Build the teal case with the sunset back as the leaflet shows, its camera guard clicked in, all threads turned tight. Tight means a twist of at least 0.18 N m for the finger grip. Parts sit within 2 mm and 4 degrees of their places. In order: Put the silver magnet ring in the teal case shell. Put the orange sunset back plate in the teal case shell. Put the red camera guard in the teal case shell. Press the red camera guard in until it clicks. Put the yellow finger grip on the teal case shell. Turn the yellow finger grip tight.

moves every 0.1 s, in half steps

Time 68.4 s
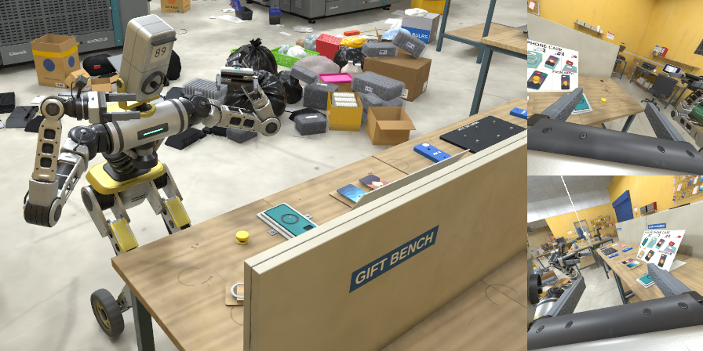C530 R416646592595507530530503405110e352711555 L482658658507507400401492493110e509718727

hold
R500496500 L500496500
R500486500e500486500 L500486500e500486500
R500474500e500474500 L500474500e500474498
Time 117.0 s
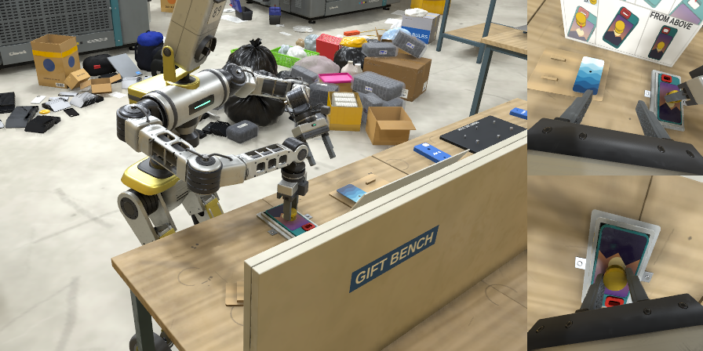C530 R525726578500600500553500585036e467667535 L553702620540577450422500438077e534680716

R500500500500610500500
R500500500500610500500e500514502
R500500500500610500500
R500500500500608500500
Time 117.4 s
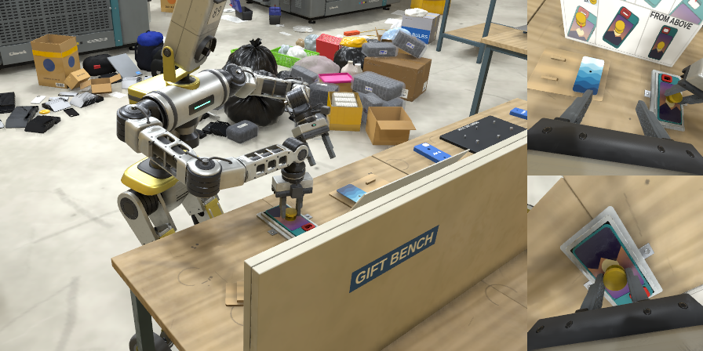C530 R525726578500600500598501518036e467670536 L553702620540577450422500438077e534681716

R500500500498608500500
R500500500498610500500
R500500500500610498500
R500500500500610498500
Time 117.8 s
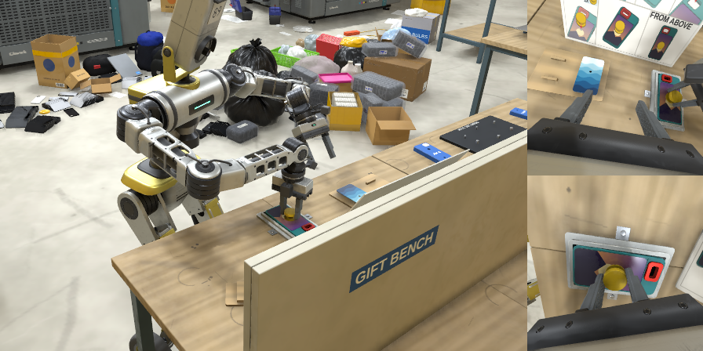C530 R525726578500600500580500441036e467672536 L553702620540577450422500438077e534681716

R500500500500608500500
R500500500498608500500
R500500500498610500500
R500502500500610500500
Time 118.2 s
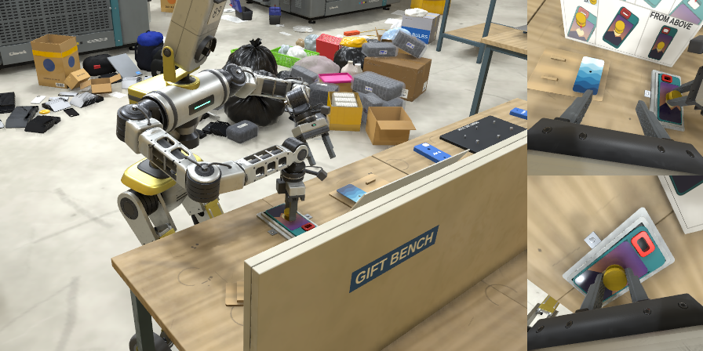C530 R525726578500600500511500401036e467674536 L553702620540577450422500438077e534681716

R500502500500610500500e499520506
R500500500498610500500
R500500502498608500500
R500502502498608500500
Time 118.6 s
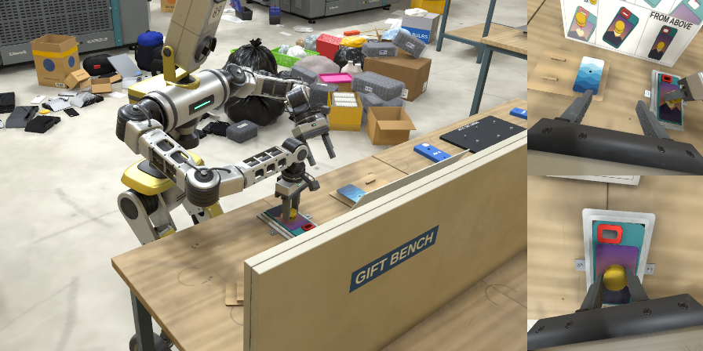C530 R525726577500600500435500424036e466678537 L553702620540577450422500438077e534681716

R500502502500610500500
R500502500500610500500
R500502500500608500500
R500500502500608500500
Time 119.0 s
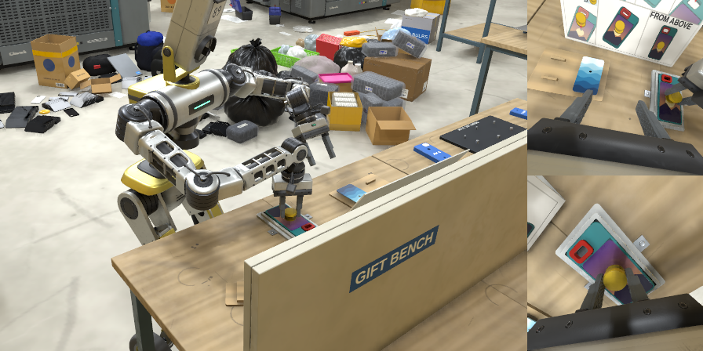C530 R525726578500600500400500496036e466681538 L552702620540577450422500438077e534681716

R502500502500610500500
R502502500500610500500
R500502500500586500500
R500500500500542500500
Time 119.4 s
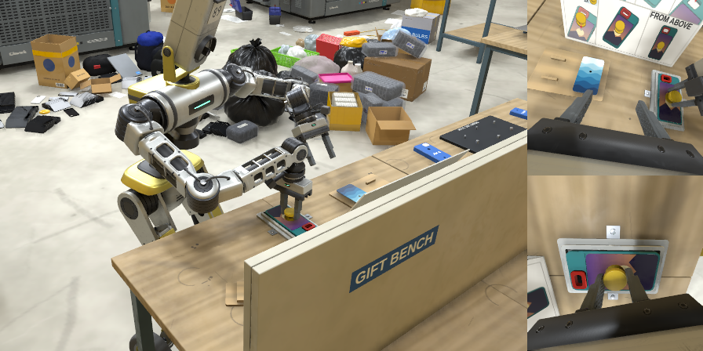C530 R525726578500600500425500566036e466684540 L552702620540577450422500438077e534680716

hold
hold
R500500500500498500510
R500500500500500500508
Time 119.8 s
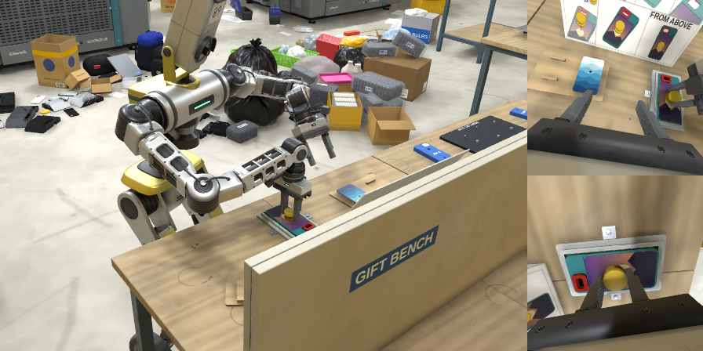C530 R525726578500600500428500569039e466684540 L553702620540577450422500438077e534680716

R500500500500500500500
hold
R500500500500492500500
R500500500500454500500
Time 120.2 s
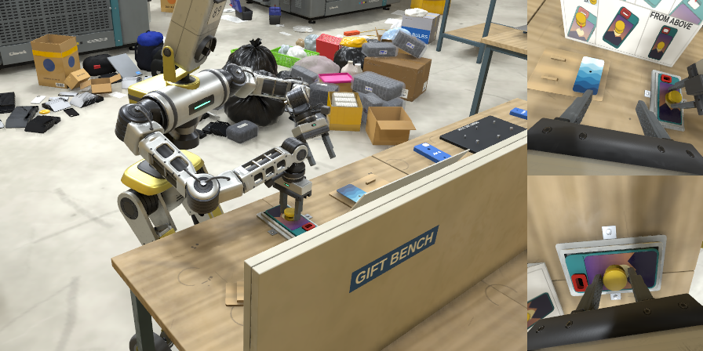C530 R525726578500600500426500568044e466684540 L553702620540577450422500438077e534680716

R500500498500414500500
R500500498500394500500
R500500500500390500500
R500500500500390500500
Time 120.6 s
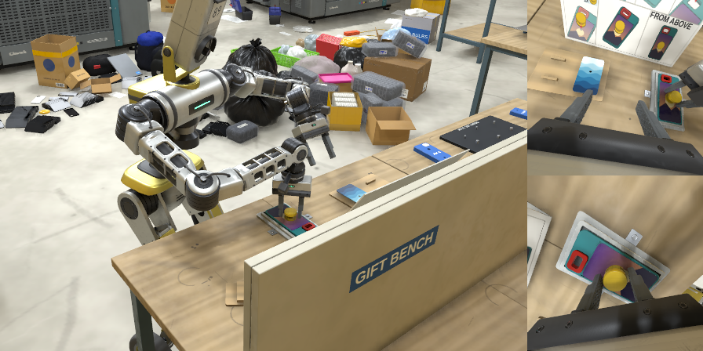C530 R526726578500600500400500502044e466681538 L553702620540577450422500438077e534680716

R500500500500390502500
R500500500500390502500
R500500502500392500500
R500500500500392500500
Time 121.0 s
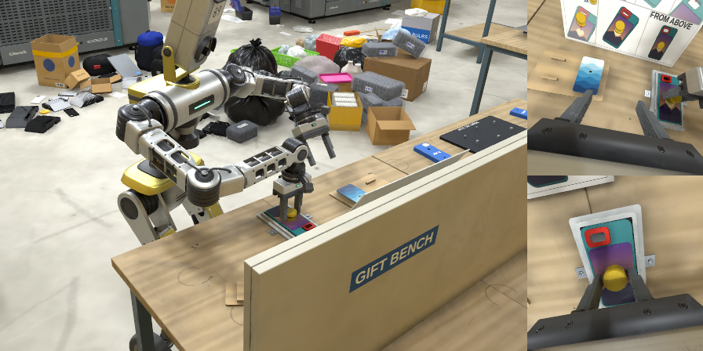C530 R525726578500600499431499428044e466677537 L553702620540577450422500438077e534681716

R500500500502390500500
R500500500502390500500
R500500498500390500500
R500500500500390500500
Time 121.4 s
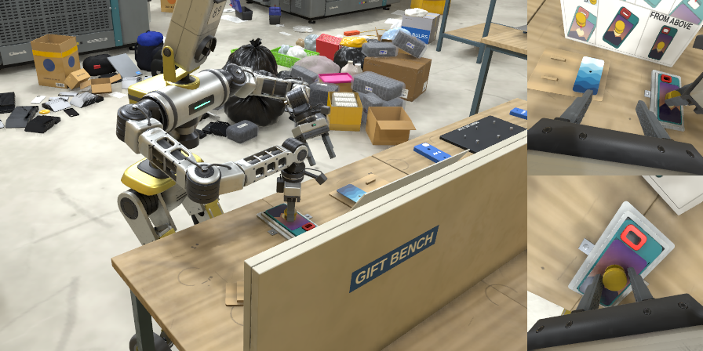C530 R525726578500600500507500400044e467674536 L553702620540577450422500438077e534681716

R500500500500390500500
R500500500500392500500
R500500500500392500500
R500500500500390500500
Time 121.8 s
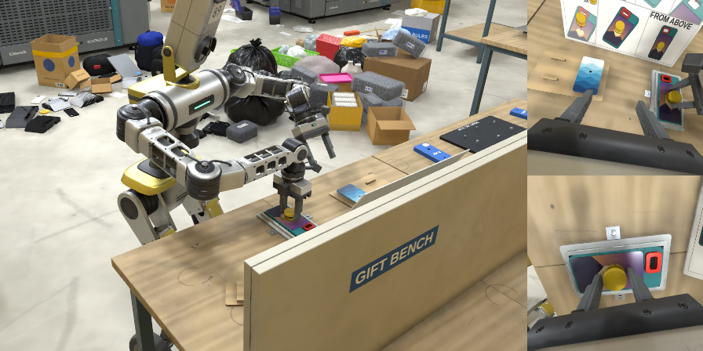C530 R525726578500600500578500437044e467671536 L553702620540577450422500438077e534681716

R500498500500390500500
R500500500500390502500
R500500500500390502500
R500500500500390500500
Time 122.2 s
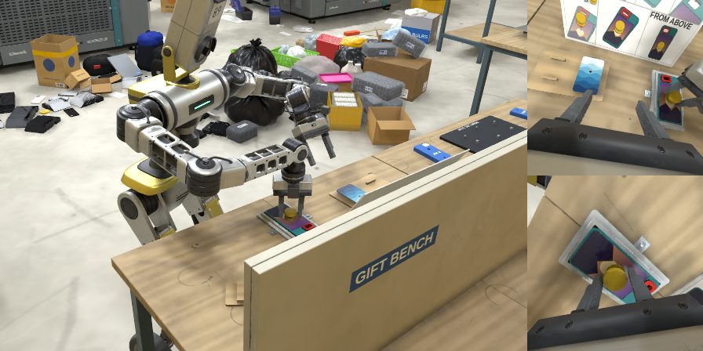C530 R525726578500600499599500515044e467669536 L553702620540577450422500438077e534681716

R500500500500390500500
R500500500500392500500
R500500500500392502500
R500500500500390502500
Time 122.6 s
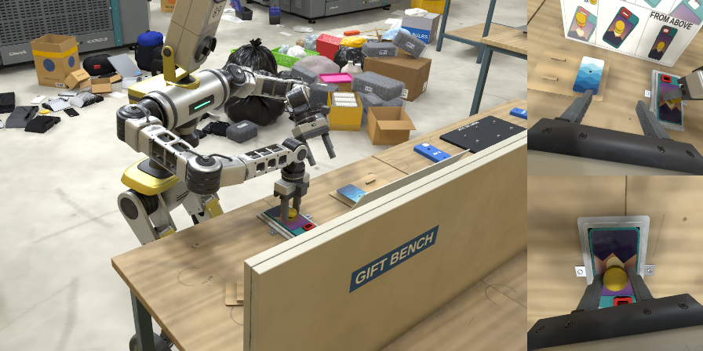C530 R525726578500600499556501583044e467667535 L553702620540577450422500438077e534681716

R500500500502390500500
R500500500502390500500
R500500500500398500500
R500500500498436500500
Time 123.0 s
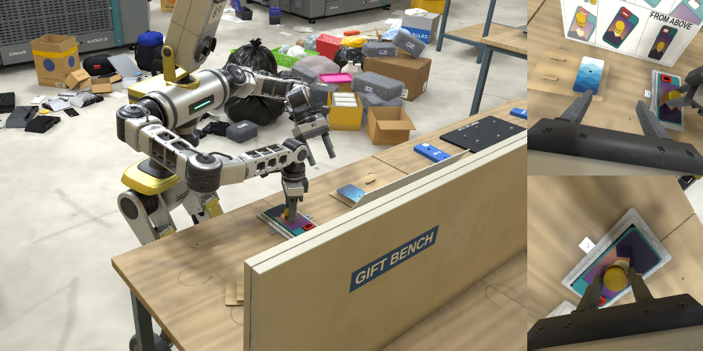C530 R525726578500600500479500598044e467666535 L553702620540577450422500438077e534680716

R500500500
hold
R500500500500500500496
hold
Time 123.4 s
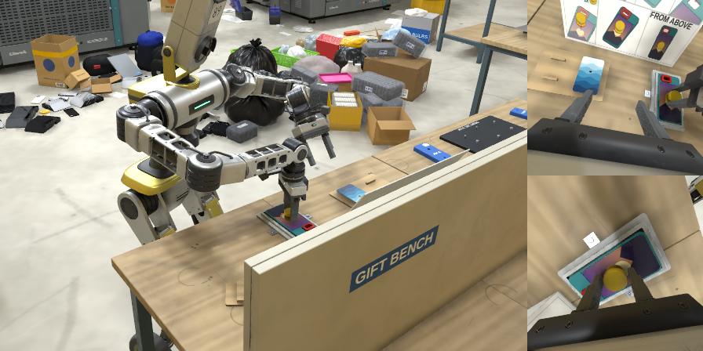C530 R525726578500600499469501595042e467666535 L553702620540577450422500438077e534680716

R500500500500500500496
R500500498500500500496
R500500500500500500495
hold
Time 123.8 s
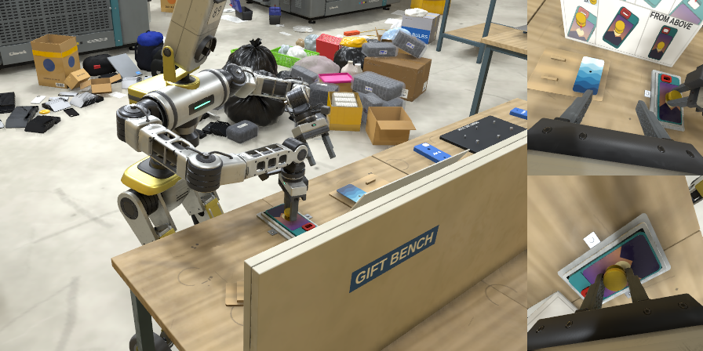C530 R525726578500600499469501595037e467666535 L553702620540577450422500438077e534680716

R500500500500508500500
R500500500500546500496
R500500500500588500500
R500500500500606500500
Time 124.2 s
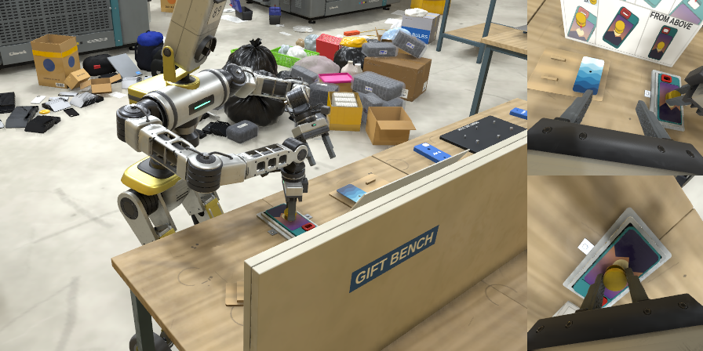C530 R525726578500600499503501600036e467666535 L553702620540577450422500438077e534681716

R500500500500608500500e500514502
R500500500500608500500
R500500500500610498500
R502500500500610498500
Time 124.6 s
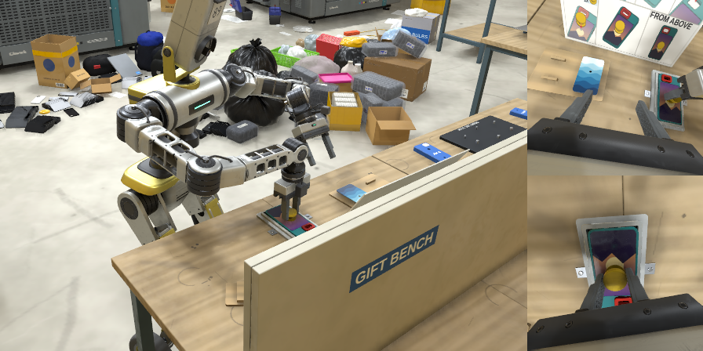C530 R525726578500600499575500566036e467669535 L553702620540577450422500438077e534681716

R500500500500610500500
R500500500500610500500
R500500500500608498500
R500500500500608498500
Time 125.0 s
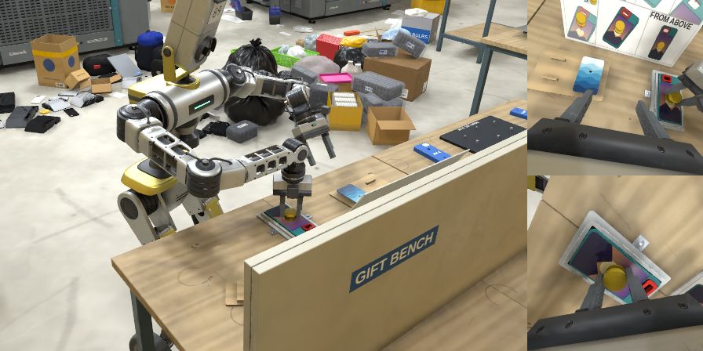C530 R525726578500600500600500490036e467670536 L553702620540577450422500438077e534681716

R500500500500610500500
R500500500500610500500
R500500500498610500500
R500500500498610498500
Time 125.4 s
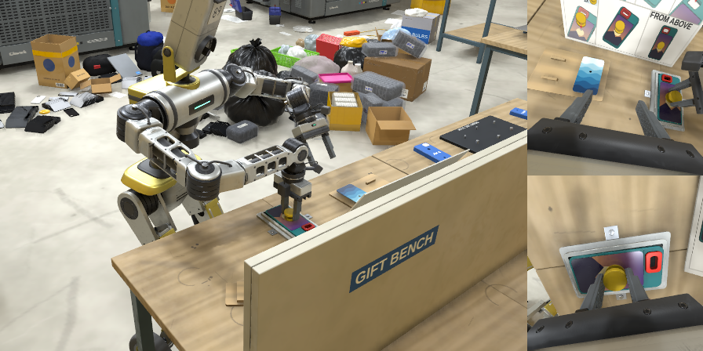C530 R525726578499600500560500420036e467672536 L553702620540577450422500438077e534681716

R500500500498608498500
R500502500500608500500
R500502500500610500500
R500500500498610500500
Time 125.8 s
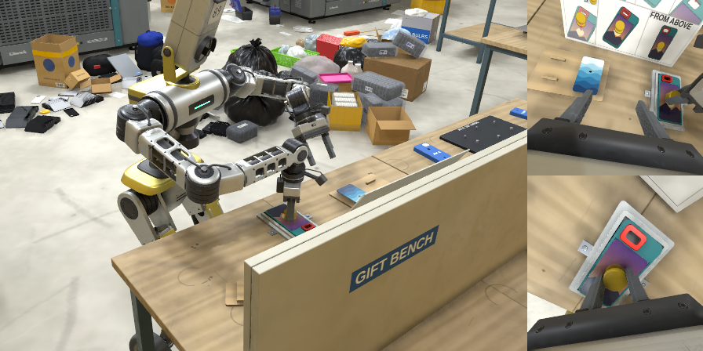C530 R525726578500600500482500402036e466675536 L553702620540577450422500438077e534681716

R500500500498610500500
R500500500500610500500e500522508
R500500500500608500500
R500500502500608500500
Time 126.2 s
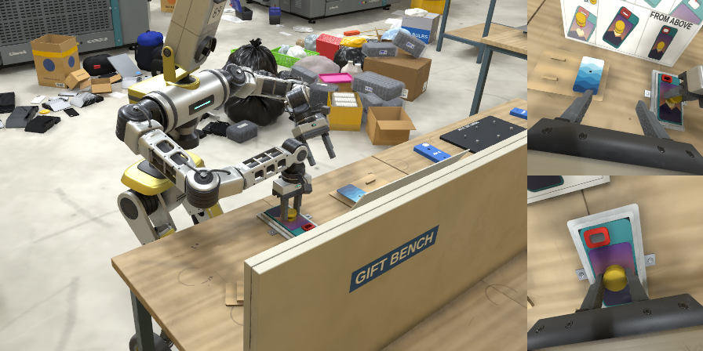C530 R525726577500600500416500446036e466679537 L553702620540577450422500438077e534681716

R500500502500610500500
R500502502500610500500
R500500500500608500500
R500500500500608500500
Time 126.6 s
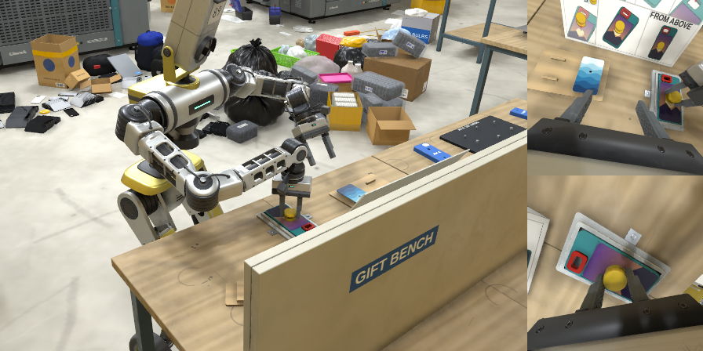C530 R525726578500600500403500525036e465682539 L553702620540577450422500438077e534681716

R502500500500602500500
R502500500500564500500
R500500500500524500500
hold
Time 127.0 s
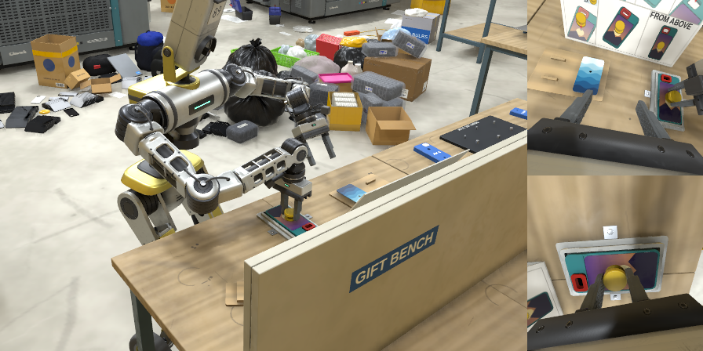C530 R526726578500600500427500568036e465685540 L553702620540577450422500438077e534681716

hold
R500500500500498500510
R500500500500498500508
hold
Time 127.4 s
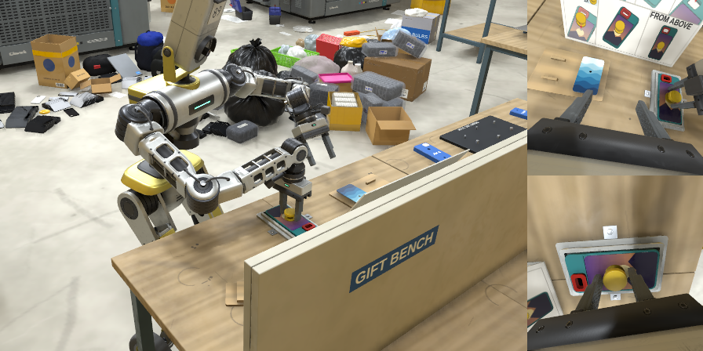C530 R526726578500600500426500568046e465685540 L553702620540577450422500438077e534681716

hold
R500500500500494502500
R500500500500456502500
R500500500500412500500
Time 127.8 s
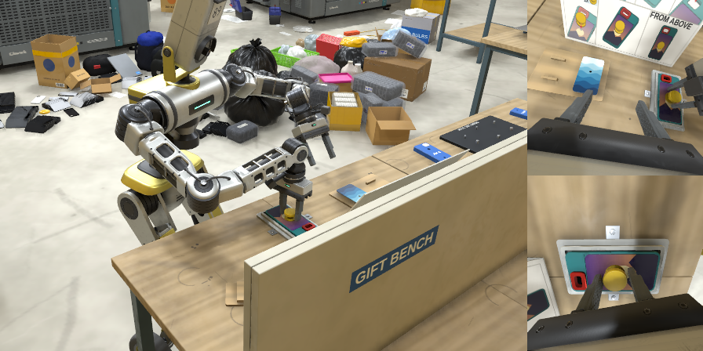C530 R526726578499600499418500557044e466684540 L553702620540577450422500438077e534681716

R500500500500394500500
R500500500500392500500
R500500500500392500500
R500500500502390500500
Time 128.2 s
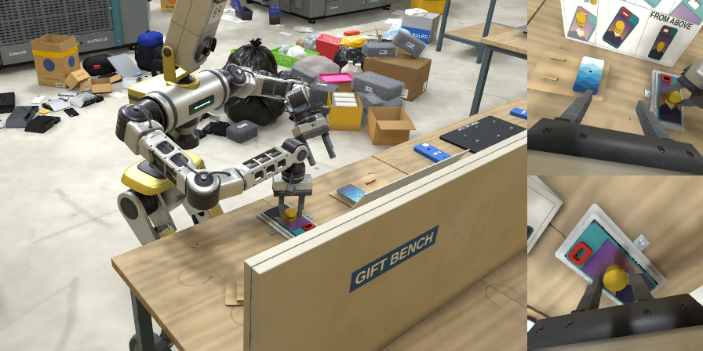C530 R526726578500600499402500480044e466680538 L553702620540577450422500438077e534681716

R500500500500390500500
R500500500500392500500
R500500500500392500500
R500500500500390500500
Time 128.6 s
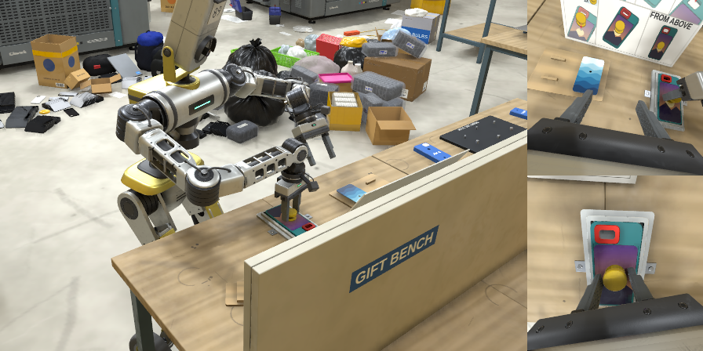C530 R526726578500600500448500414044e466676537 L553702620540577450422500438077e534681716

R500500500500390502500
R500500500500390500500
R500500500500392500500
R500500500500392500500
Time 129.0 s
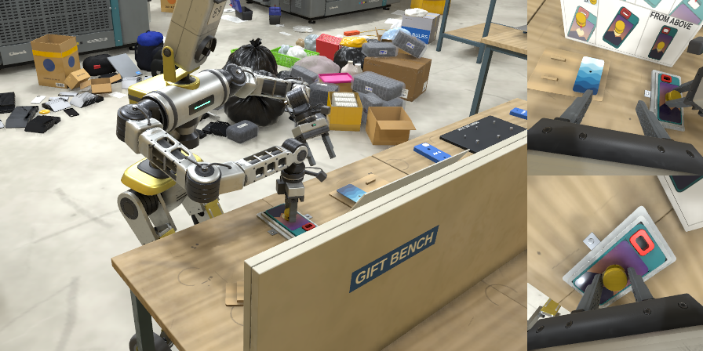C530 R525727578500600499528499404044e467673536 L553702620540577450422500438077e534681716

R500498500500390500500
R500500500500390502500
R500500500500392502500
R500500500502392500500
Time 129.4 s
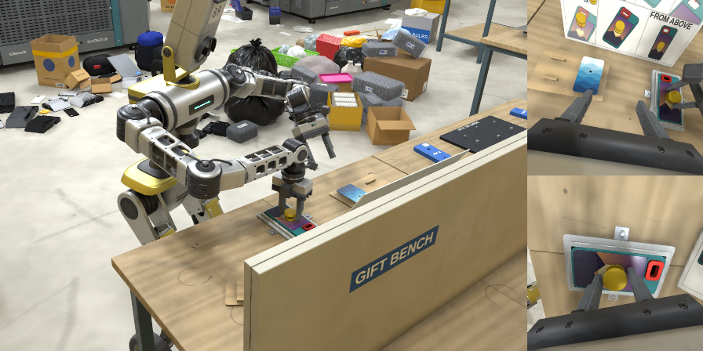C530 R526726578500600499589500455044e467671536 L553702620540577450422500438077e534681716

R500500500502390500500
R500500500500390500500
R500500500500390500500
R500500500500392500500
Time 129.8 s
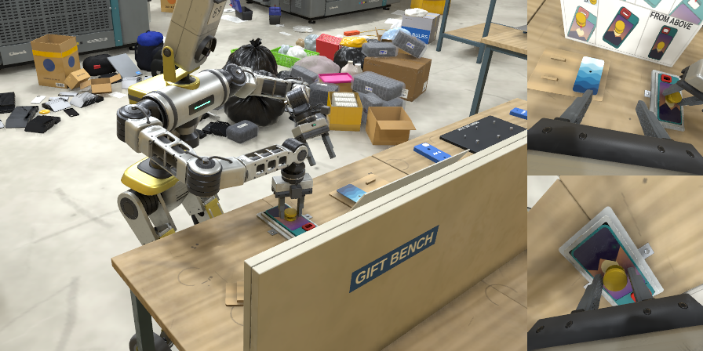C530 R525726578500600500593500536044e467669535 L553702620540577450422500438077e534681716

R500500500500392500500
R500500500500390500500
R500500500500390502500
R500500500500392502500
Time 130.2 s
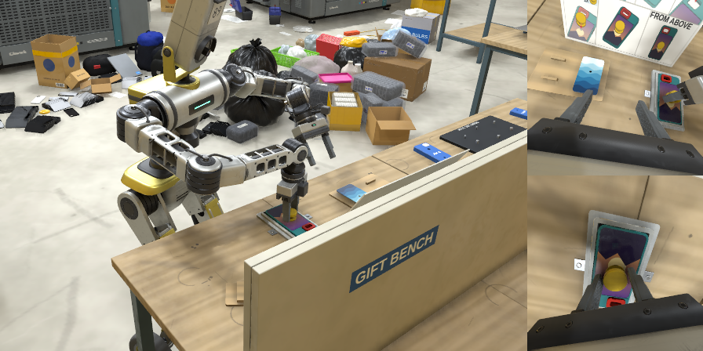C530 R525727578500600500537500593044e467667535 L553702620540577450422500438077e534681716

R500500500500392500500
R500500500500398500500
R500500500500436500500
R500500500500478500500
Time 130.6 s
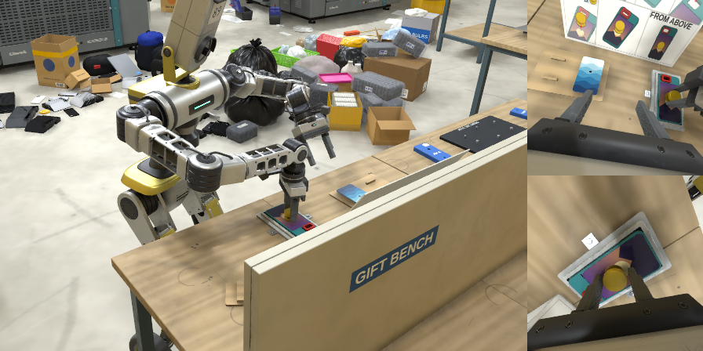C530 R526726578500600500471500596044e468666535 L553702620540577450422500438077e534681716

hold
R500500498500500500496
hold
R500500500500500500496
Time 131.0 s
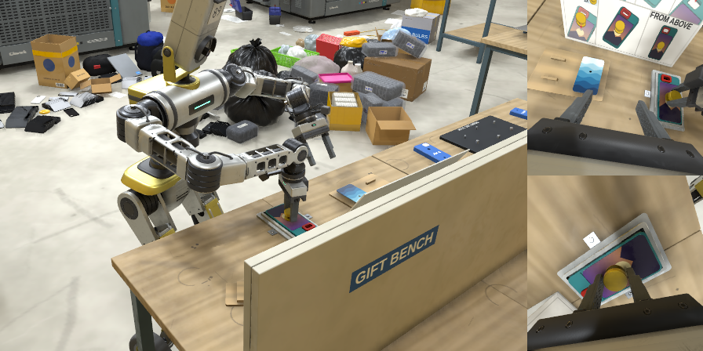C530 R526726578500600500469500595040e467666535 L553702620540577450422500438077e534681716

R500500500500500500496
hold
R500500500500500500496
hold
R500500500500500500496
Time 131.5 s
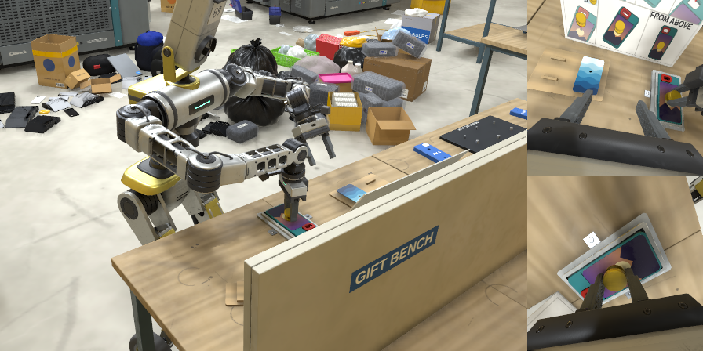C530 R526726578500600500469500595036e467666535 L553702620540577450422500438077e534681716

R500500500500508500500
R500500500500546500500
R500500500500588500500
R500500500500606500500
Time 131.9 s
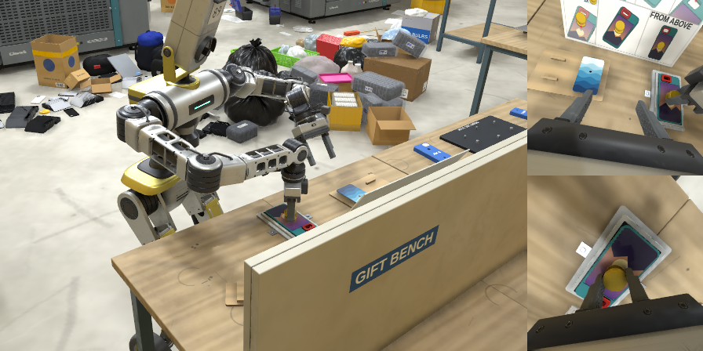C530 R525727578500600500513500599036e467666535 L553702620540577450422500438077e534681716

R500500500500608500500
R500500500500608500500
R500500500500610500500
R500500500500610500500e500514502
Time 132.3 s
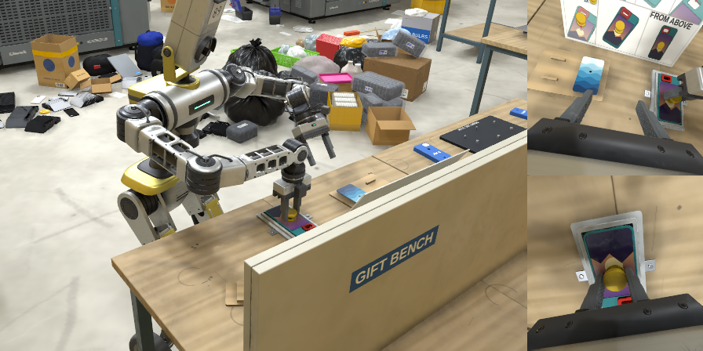C530 R525727578500600500581500558036e467668535 L553702620540577450422500438077e534681716

R500500500500610500500
R500500500500610500500
R500500500498608500500
R500500500498608500500
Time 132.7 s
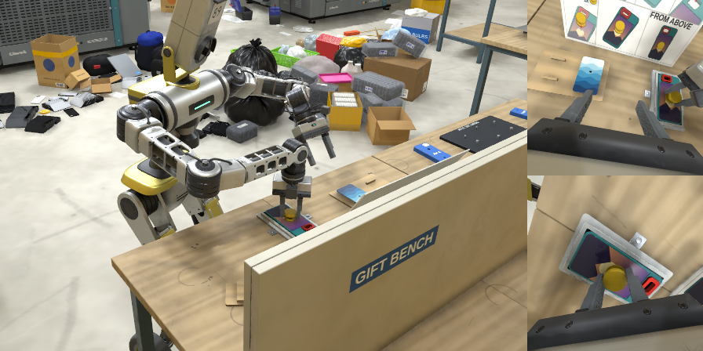C530 R525727578500600499598500480036e467670536 L553702620540577450422500438077e534681716

R500500500500610500500
R500500500500610498500
R500500500500610498500
R500500500500610500500
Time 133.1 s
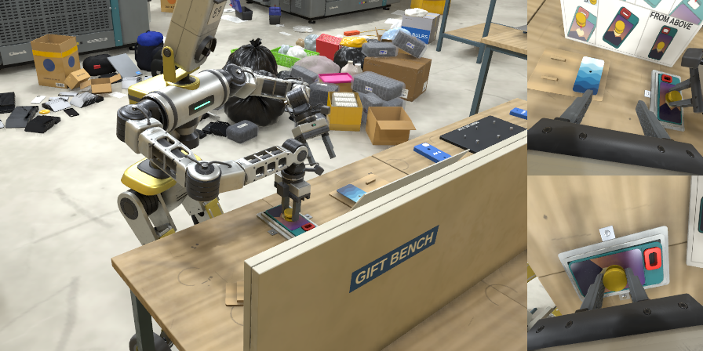C530 R525727578500600500560500420036e467672536 L553702620540577450422500438077e534681716

R500500500500608500500
R500500502498608500500
R500500502498610500500
R500500500500610500500
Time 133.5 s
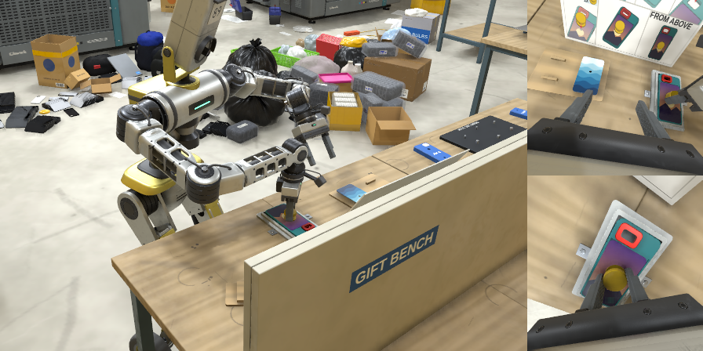C530 R525727578500600500472500404036e466675536 L553702620540577450422500438077e534681716

R500500500500610500500
R500500500498610500500e497520506
R500500500498608500500
R500500500500608500500
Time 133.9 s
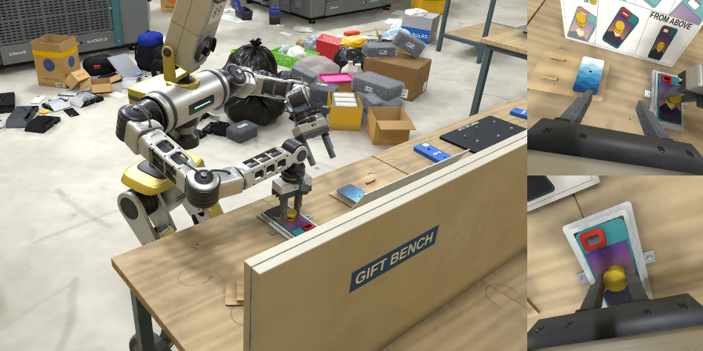C530 R525727578500600500411500455036e466678537 L553702620540577450422500438077e534681716

R500500500500610500500
R500500502500610500500
R500500502500608500500
R500500500500608500500
